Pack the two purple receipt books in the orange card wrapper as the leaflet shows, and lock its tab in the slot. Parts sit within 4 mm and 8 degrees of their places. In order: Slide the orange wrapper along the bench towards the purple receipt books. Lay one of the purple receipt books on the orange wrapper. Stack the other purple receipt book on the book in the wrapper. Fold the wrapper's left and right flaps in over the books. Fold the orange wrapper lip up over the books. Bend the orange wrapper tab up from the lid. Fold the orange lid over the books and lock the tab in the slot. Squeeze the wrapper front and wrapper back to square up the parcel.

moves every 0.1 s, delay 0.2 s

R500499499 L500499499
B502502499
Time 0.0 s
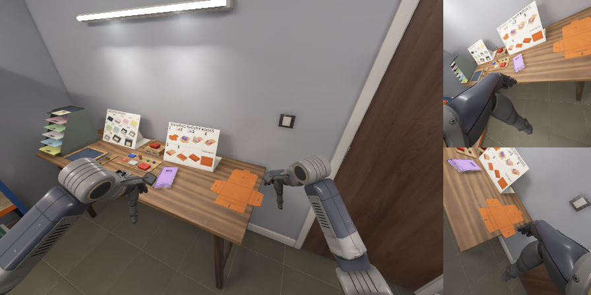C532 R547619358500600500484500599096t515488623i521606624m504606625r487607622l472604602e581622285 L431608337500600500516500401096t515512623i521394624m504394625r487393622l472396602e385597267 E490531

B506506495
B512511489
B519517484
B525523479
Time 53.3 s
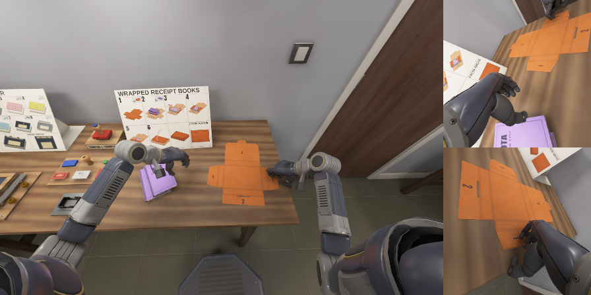C551 R560664334506600494426509566028t516517606i516577608m506543574r490540566l479538560e571632250 L452647342501600501427501431044t515486624i521424625m504428625r488422622l472408608e398617258 E496550

Lt500496500i500505500m500505500r500506500l500507500
Lt500496500i500505500m500505500r500505500
Lt500496500i500505500m500505500r500506500l500504500
Lt500496500i500505500m500505500r500506500l500506500
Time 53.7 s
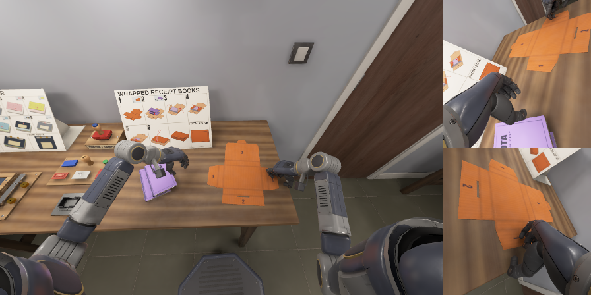C551 R560664334507600494426509566028t516517606i516577608m506543574r490540566l479538560e571632250 L452647341501600501427501431034t515481624i521430625m504434625r488428622l472416609e398617258 E496550

Lt500496500i500505500m500505500r500506500l500506500
Lt500496500i500505500m500505500r500506500l500505500
Lt500496500i500505500m500505500r500506500l500506500
Lt500495500i500505500m500505500r500506500l500506500
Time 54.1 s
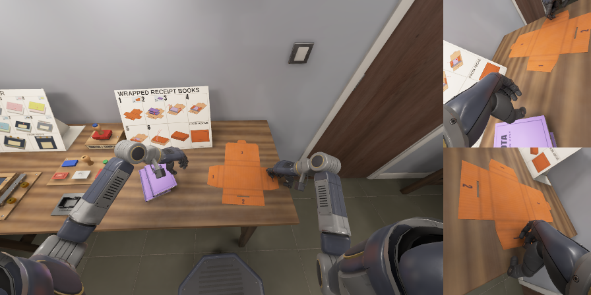C551 R560664334507600494426509566028t516517606i516577608m506543574r490540566l479538560e571632250 L452647341501600501427501431023t515476624i521436625m504440625r488435622l472423609e398617258 E496550

Lt500495500i500505500m500505500r500506500l500505500
Lt500495500i500505500m500505500r500506500l500505500
Lt500495500i500505500r500506500l500505500
Lt500495500i500506500l501505500
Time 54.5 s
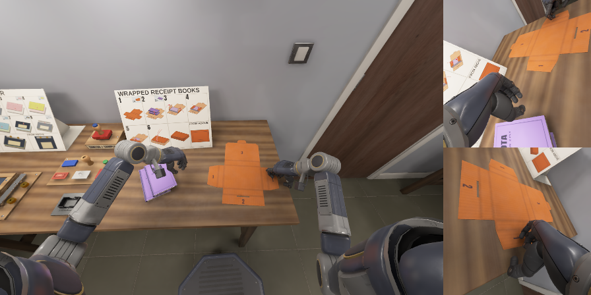C551 R560664334507600494426509566028t516517606i516577608m506543574r490540566l479538560e571632250 L452647341501600501427501431012t515471624i521442626m504446626r488443622l472429609e398617258 E496550

Lt500495500l501505500
L499500499t500501500i500494500m500489500r500490500l500502500
Ri499500500 L494500499500502500500t500511500i500483500m500483500r500485500l500492500
L489499499500504500500t500520500i500476500m500475500r500475500l500487501
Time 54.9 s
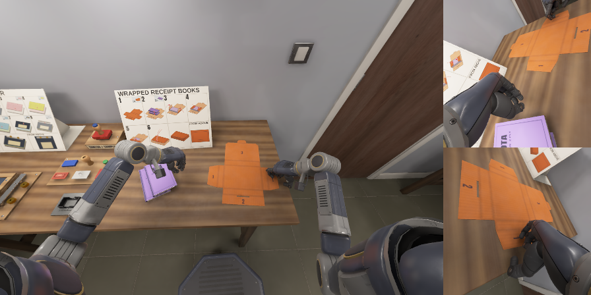C551 R560664334507600494426509566028t516517606i516577608m506543574r490540566l479538560e571632250 L452647341501600501427501431001t515465624i521448626m504450626r488448622l473435609e398617258 E496550

L488499499500504500500t500525500i500471500m500476500r500475500l500477500
L488499498500504500500t500527500i500473500m500475500r500473500l500478498
L488500498500504500500t500526500i500475500m500474501r500477501l500479495
L488500499500504500500t500526496i500473495m500475498r500474497l500477489
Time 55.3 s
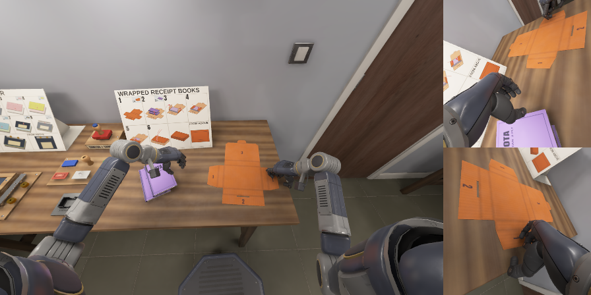C551 R560664334507600494426509566028t516517606i516577607m506543574r490540566l479538560e571632250 L449647341501600501424501435042t515482625i521425626m504425626r488424622l472422610e397616258 E496550

L489500499500504500500t500520494i500480493m500477495r500483497
L489500499500503500500t500513494i500488494m500485495r500486496
L489500499500503500500i500494496r500492497l500495496
L490500499500503500500t502503499i500495497
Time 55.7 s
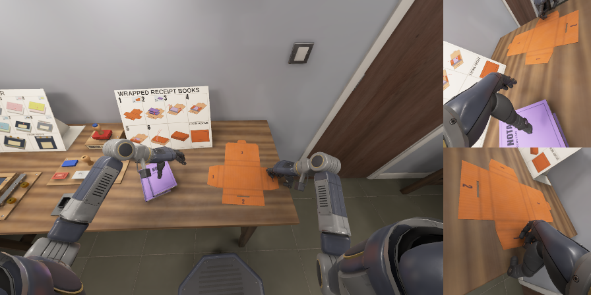C551 R560664334507600494426509566028t516517606i516577607m506543574r490540566l479538560e571632250 L444647341501600501420501439096t515514622i521393624m504394624r488394621l472394601e396615257 E496550

L490501498500503500500t500501499i500496497l500498499
L490501498500503500500
L490501499500503500500t501500500
L491501499500503500500t499499500
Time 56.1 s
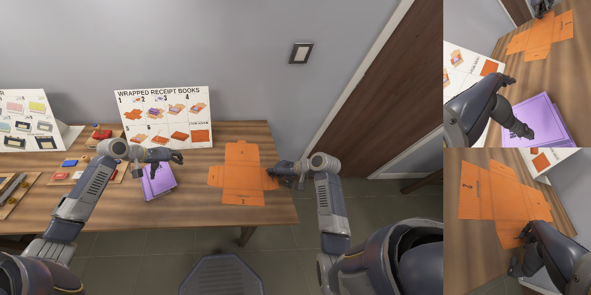C551 R560664334507600494426509566028t516517606i516577607m506543574r490540566l479538560e571632250 L439648341501600501418501443096t516520619i520391623m504386621r487386618l472389597e395614256 E496550

L491501499500503500500
L491501499i501496497e495495501
L491502498500502500500i501496497
L491505498500502500500i501496497
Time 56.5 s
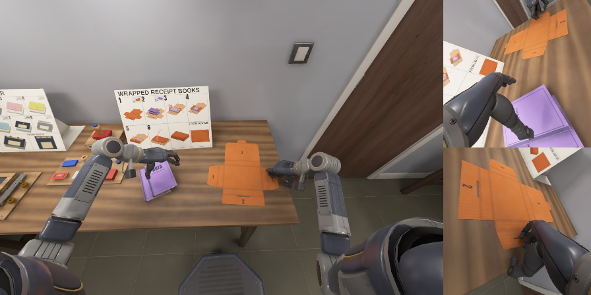C551 R560664334507600494426509566028t516517606i516577607m506543574r490540566l479538560e571632250 L435649341501600501415501447096t515519619i520391623m504386621r487386618l472389597e394614256 E496550

L492507499500502500500t500501500i500496497
Ri500500501 L493508499500502500500i500496497
L493508499500502500500i500496497
L493507499i500496497
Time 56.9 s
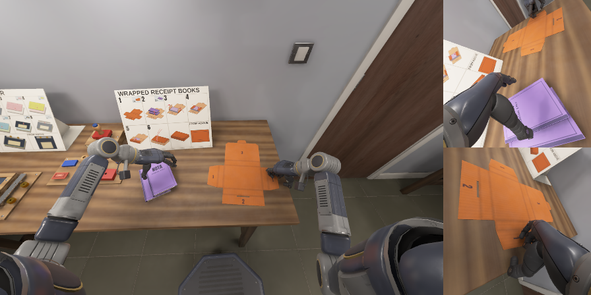C551 R560664334507600494426509566028t516517606i516577607m506543574r490540566l479538560e571632250 L431651341501600501414501449096t515519619i521391623m504386621r487386618l472389597e392613256 E496550

L496504499500501501500i500496497
Li500496497
Li500496497
Li500496497
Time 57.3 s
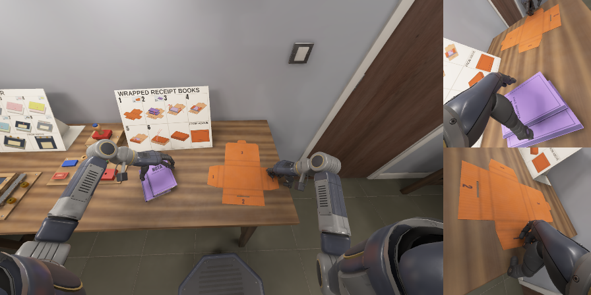C551 R560664334507600494426509566028t516517606i516576608m506543574r490540566l479538560e571632250 L428654341501600500413501451096t515520619i521391623m504386621r487386618l472389597e393613255 E496550

Ri500501500 L500501499i500496497
L500505499i501496497
L501510499i501496497
L501512499i501496497
